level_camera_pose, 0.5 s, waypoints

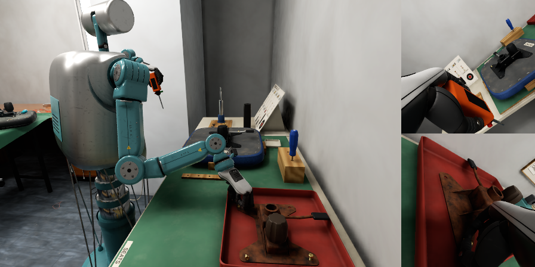R 107 478 639, -1 100 1, 58 1 -82, 0, tips 18 37 105, 20 52 107, 7 45 65. L -275 145 1387, 21 98 -2, -97 21 9, 36, tips 16 -22 124, 21 -73 126, 5 -74 125. Base. Camera 492, -2 32 95, 100 5 0
R527620410499600501558501418000t500500500i500500500m500500500 L431536597521598498403521509036t500500500i500500500m500500500 B500500500

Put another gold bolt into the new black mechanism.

R527619410499600501558501418000t501502499i500498499 L431536597521598498403521509021t504470490i499522493m500507498
